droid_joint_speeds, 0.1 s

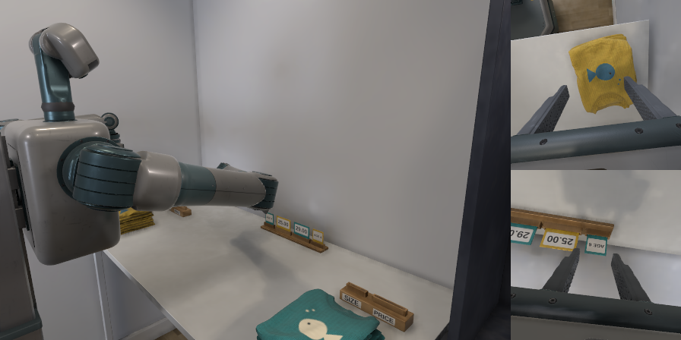R joints 74 -2 -88 74 -151 79 82, 776 127 110, 71 0 -71, 0 100 0, 58. L joints 76 102 -70 119 -84 95 19, 349 593 231, -1 0 -100, -1 100 0, 100. Torso joints 724. Base. Camera -114 -859 582, 64 73 -22, 75 -66 -2

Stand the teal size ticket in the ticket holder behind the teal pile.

[0.07, -0.05, -0.17, -0.24, 0.11, -0.23, 0.03, 0.56, 0.01, 0.00, 0.02, 0.00, 0.01, 0.02, 0.00, 0.21, -0.008, 0.000, 0.000, 0.00]
